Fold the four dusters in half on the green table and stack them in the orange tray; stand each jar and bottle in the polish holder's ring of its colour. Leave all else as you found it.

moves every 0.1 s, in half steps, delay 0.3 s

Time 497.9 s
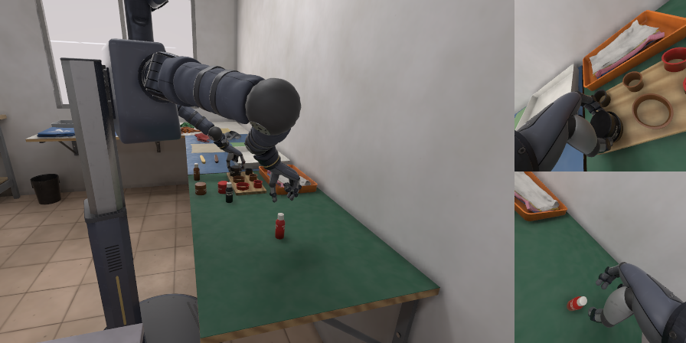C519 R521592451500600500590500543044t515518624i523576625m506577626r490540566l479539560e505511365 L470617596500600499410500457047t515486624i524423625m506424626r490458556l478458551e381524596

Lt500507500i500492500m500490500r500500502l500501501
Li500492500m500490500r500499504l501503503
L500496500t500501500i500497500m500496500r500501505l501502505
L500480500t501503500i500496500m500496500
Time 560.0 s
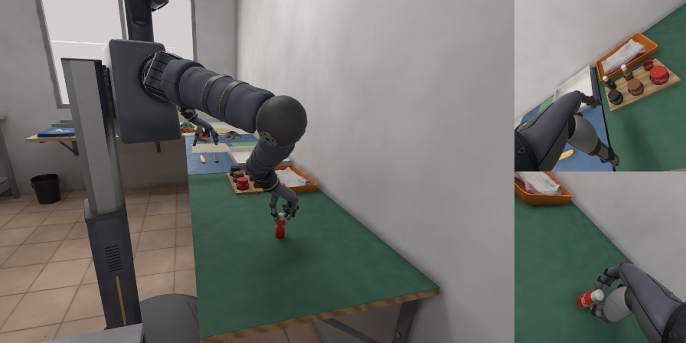C519 R521610451500600500590500543027t515527624i524568625m506568625r490540566l479539560e509519372 L432580585500600500410500457096t515511623i524399626m506396626r490460566l479461559e336501583

hold
Rt500497501
Rt500502501i500496500m500494500
hold
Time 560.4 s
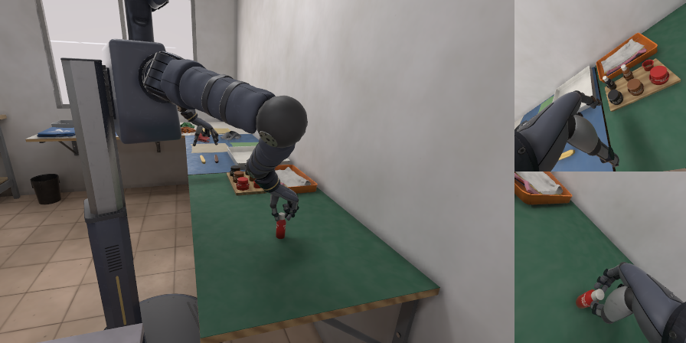C519 R521610451500600500590500543024t515529624i524567625m506567625r490540566l479539559e509519372 L432580585500600500410500457096t515511623i524399626m506396626r490460566l479461559e336501583

Rt500505500i500496500m500494499
Rt500505500i500496500m500494500
Rt500505500i500496500m500495500
Rt500499500i500501500m500498500
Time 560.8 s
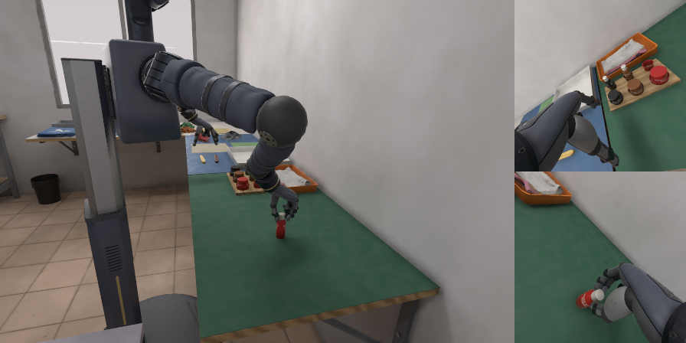C519 R521610451500600500590500543019t515529625i524564625m506562626r490540567l478539560e509519372 L432580585500600500410500457096t515511623i524399626m506396626r490460566l479461559e336501583

Rt501508498i499498499m500498498r500500499l500500499
Rt501515495i499494498m499494496r500500497l501500497
Rt502521492i499490497m499492495
Rt501519493m499491496r500500497
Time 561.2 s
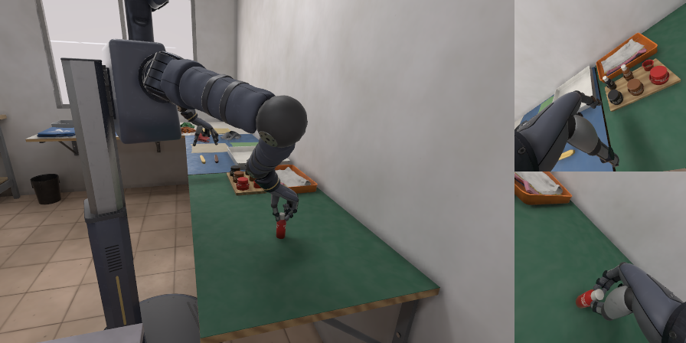C519 R521610451500600500590500543016t515530625i524563625m506559626r490540566l478539560e509519372 L432580585500600500410500457096t515511623i524399626m506396626r490460566l479461559e336501583

Ri498489497r500500497l501500497
Rr500500497
Ri497488496m500494498r500500497
Ri498488496r500500497l500500498
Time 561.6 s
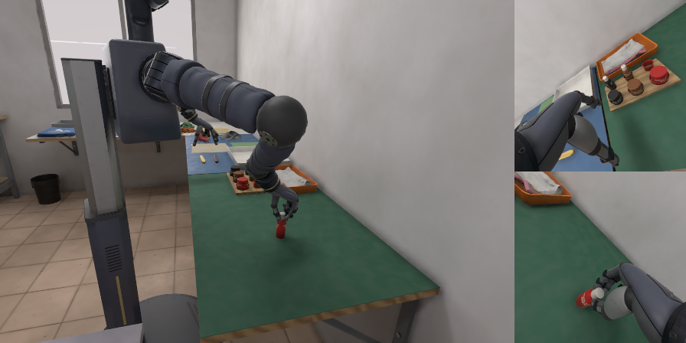C519 R521610451500600500590500543011t515534624i525563625m505557624r490540563l479539557e509519372 L432580585500600500410500457096t515511623i524399626m506396626r490460566l479461559e336501583

hold
R500498500t501518494m501495498r500501497l500500498
R500494500
R500488500
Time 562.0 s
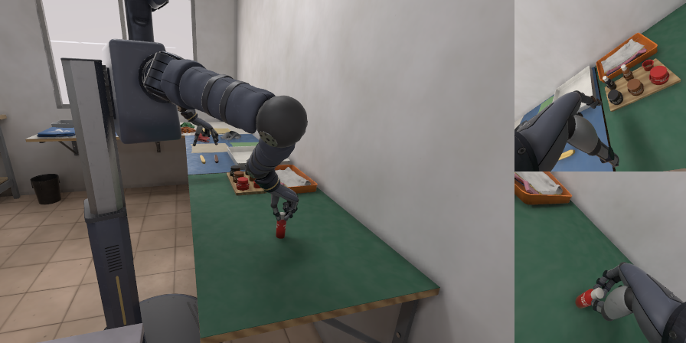C519 R521610451500600500590500543011t515534624i524563625m505556624r490540559l479539554e509519372 L432580585500600500410500457096t515511623i524399626m506396626r490460566l479461559e336501583

R500484500r499501499l500501499
R500484500
R502484501
R502488501r500501499l500501499
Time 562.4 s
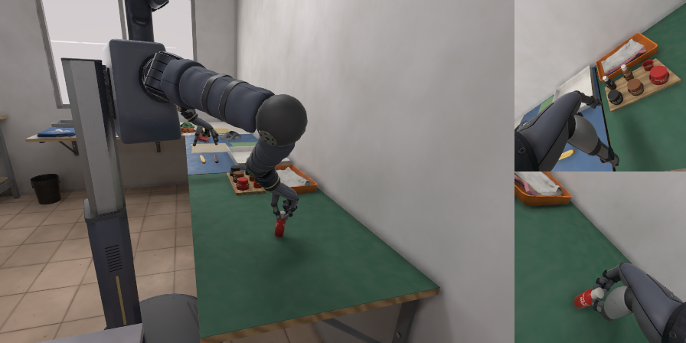C519 R521608451500600500590500543011t515534624i525563625m506557624r490541557l479539552e509518371 L432580585500600500410500457096t515511623i524399626m506396626r490460566l479461559e336501583

hold
hold
hold
R498494503500498500500
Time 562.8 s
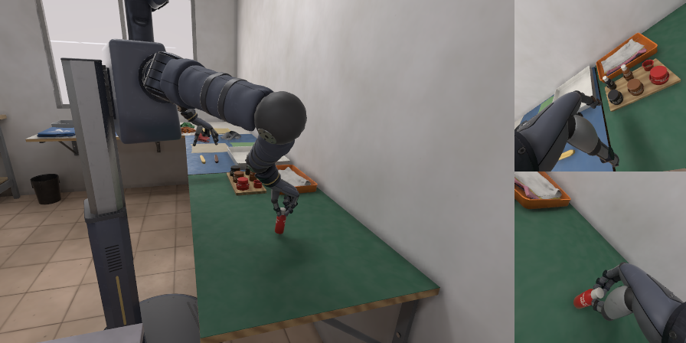C519 R522606451500600500590500543011t515534624i525563625m506557624r490542556l478541551e508517371 L432580585500600500410500457096t515511623i524399626m506396626r490460566l479461559e336501583

R497488510
R496484514500498500500
R497482517500496500500
R498482520i497487496r500501499l500501500
R496482523500496500500
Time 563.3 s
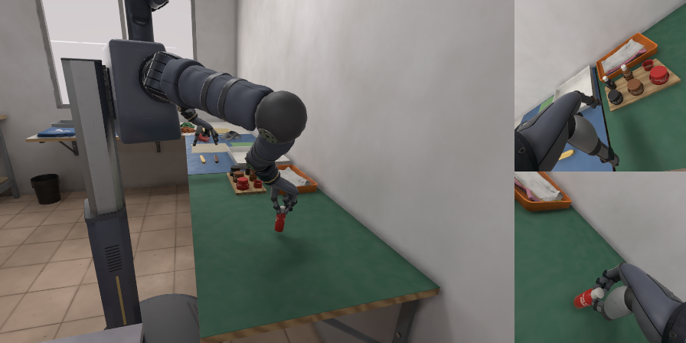C519 R521604453500600500590500544011t515534624i525563625m506557624r490542556l478541551e509516371 L432580585500600500410500457096t515511623i524399626m506396626r490460566l479461559e336501583

R494484526500496500500
R493486531501494498500m500496498
R493488535501494498500
R491490542500492500500e522502537
